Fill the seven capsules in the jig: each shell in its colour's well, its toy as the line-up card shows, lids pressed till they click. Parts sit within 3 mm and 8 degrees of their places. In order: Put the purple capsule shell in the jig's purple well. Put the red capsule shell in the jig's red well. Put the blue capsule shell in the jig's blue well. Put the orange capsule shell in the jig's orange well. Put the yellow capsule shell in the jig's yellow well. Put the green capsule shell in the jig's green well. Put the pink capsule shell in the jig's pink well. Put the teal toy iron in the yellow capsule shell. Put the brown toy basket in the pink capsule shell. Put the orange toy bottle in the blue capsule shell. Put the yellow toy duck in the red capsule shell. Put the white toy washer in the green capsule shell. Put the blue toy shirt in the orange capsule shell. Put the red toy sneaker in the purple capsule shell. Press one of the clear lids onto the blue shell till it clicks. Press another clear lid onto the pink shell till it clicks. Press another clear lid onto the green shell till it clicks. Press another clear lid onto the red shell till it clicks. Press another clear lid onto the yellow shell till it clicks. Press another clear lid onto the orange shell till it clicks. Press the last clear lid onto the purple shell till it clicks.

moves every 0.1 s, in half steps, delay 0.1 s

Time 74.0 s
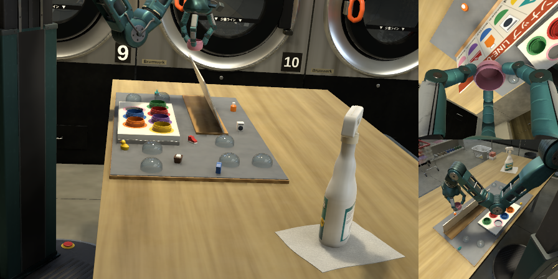C518 R493581756501600501407501464047t500470652i529517652m473516652e445572722

R434532426499508502500
R436542427499510502500
R440550429499510502500
R443556431499510502500
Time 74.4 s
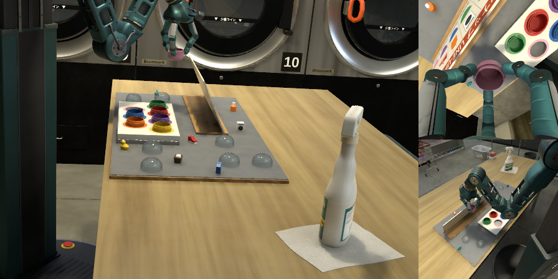C518 R481587742501600501405501469047t500470652i529517652m473516652e433582710

R447562436499512502500
R449566437497514501500
R451566438497514501500i489493496m510495497
R451566438499514502500
